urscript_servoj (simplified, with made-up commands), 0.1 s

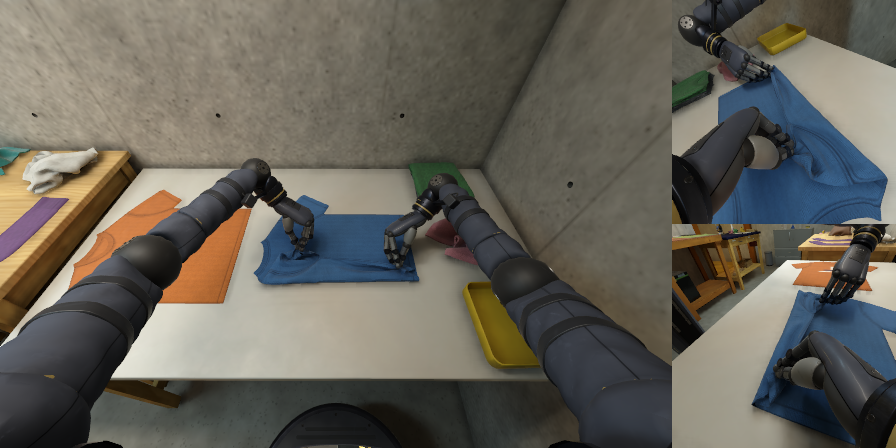R joints 53 17 -39 40 85 -109 -62, 506 -168 40, -62 0 -78, 0 100 0, 0, tips 16 47 125, 23 52 126, 4 53 128, -12 47 122, -28 49 109. L joints 61 16 -60 45 96 -89 -69, 560 101 42, -31 3 -95, 10 99 0, 0, tips 18 -44 124, 22 -54 127, 4 -46 125, -13 -47 121, -27 -49 109. Torso joints 693. Base. Head 0 49. Camera 128 0 622, 66 0 -75, 0 -100 0
right: servoj([0.9230, 0.2975, -0.6744, 0.6994, 1.4902, -1.8953, -1.0876])
right: rq_move(255)
right: set_thumb([0.016, 0.047, 0.125])
right: set_index([0.023, 0.052, 0.126])
right: set_middle([0.004, 0.053, 0.128])
right: set_ring([-0.012, 0.047, 0.122])
right: set_little([-0.028, 0.049, 0.109])
left: servoj([1.0618, 0.2874, -1.0414, 0.7914, 1.6786, -1.5541, -1.2061])
left: rq_move(255)
left: set_thumb([0.018, -0.044, 0.124])
left: set_index([0.022, -0.054, 0.127])
left: set_middle([0.004, -0.046, 0.125])
left: set_ring([-0.013, -0.047, 0.121])
left: set_little([-0.027, -0.049, 0.109])
set_torso([0.693])
set_base([0.000, 0.000, 0.0000])
set_head([-0.0007, 0.8496])

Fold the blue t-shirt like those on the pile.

right: servoj([0.9388, 0.2855, -0.6805, 0.6437, 1.4865, -1.9048, -1.1117])
right: set_thumb([0.017, 0.066, 0.117])
right: set_index([0.020, 0.038, 0.121])
right: set_middle([0.005, 0.041, 0.122])
right: set_little([-0.027, 0.049, 0.109])
left: servoj([1.0873, 0.2293, -1.0437, 0.6553, 1.6703, -1.5585, -1.2799])
left: set_thumb([0.017, -0.060, 0.117])
left: set_index([0.020, -0.039, 0.121])
left: set_middle([0.005, -0.041, 0.122])
left: set_ring([-0.013, -0.047, 0.122])
left: set_little([-0.027, -0.050, 0.109])
